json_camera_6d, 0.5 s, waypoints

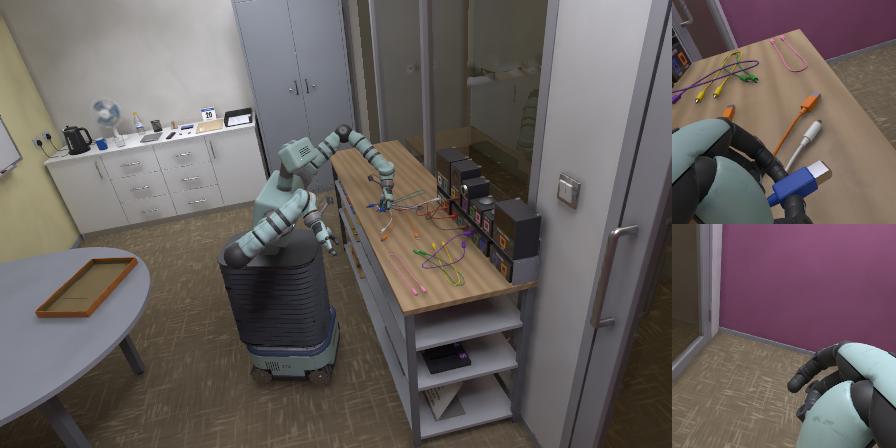R 6 85 1418, 63 68 37, -3 50 -87, 37, tips 12 5 95, 13 73 96, 5 37 62. L 221 -59 2012, -30 91 29, -42 -40 81, 4, tips 16 -27 91, 15 -49 92, 5 -38 53. Base. Camera 1013, -13 -86 -49
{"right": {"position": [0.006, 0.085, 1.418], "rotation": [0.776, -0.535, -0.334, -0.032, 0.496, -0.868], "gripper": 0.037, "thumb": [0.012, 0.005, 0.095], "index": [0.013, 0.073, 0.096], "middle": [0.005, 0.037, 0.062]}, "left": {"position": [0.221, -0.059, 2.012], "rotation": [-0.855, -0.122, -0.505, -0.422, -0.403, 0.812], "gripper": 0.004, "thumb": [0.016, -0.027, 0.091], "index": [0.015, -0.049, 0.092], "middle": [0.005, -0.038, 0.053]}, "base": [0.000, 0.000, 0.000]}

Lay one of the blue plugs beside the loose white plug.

{"right": {"position": [0.006, 0.086, 1.418], "rotation": [0.776, -0.535, -0.334, -0.031, 0.496, -0.868], "gripper": 0.037, "thumb": [0.013, 0.005, 0.096], "index": [0.013, 0.074, 0.096], "middle": [0.005, 0.036, 0.062]}, "left": {"position": [0.257, -0.032, 1.970], "rotation": [-0.573, 0.016, -0.820, -0.805, -0.199, 0.559], "gripper": 0.000, "thumb": [0.020, -0.058, 0.065], "index": [0.023, -0.021, 0.064], "middle": [0.005, -0.038, 0.052]}, "base": [0.000, 0.000, 0.000]}
